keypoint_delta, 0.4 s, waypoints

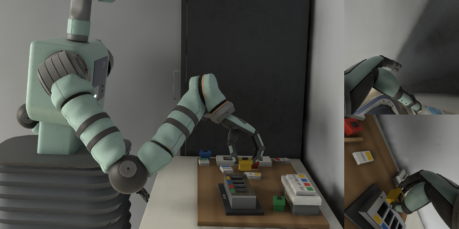R 183 350 1172, 3 94 -35, 100 -2 2, 28, tips 12 18 104, 19 58 105, 4 60 105. L -103 627 1660, 59 51 -62, -34 -54 -77, 81, tips 13 10 103, 18 -89 104, 3 -89 105. Base. Camera 1301, 0 20 98, 100 0 0

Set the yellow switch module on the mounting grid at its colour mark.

R479511486513499499484500498t502524493i499484495m500492497 L500500500501500500501500501 B500500500
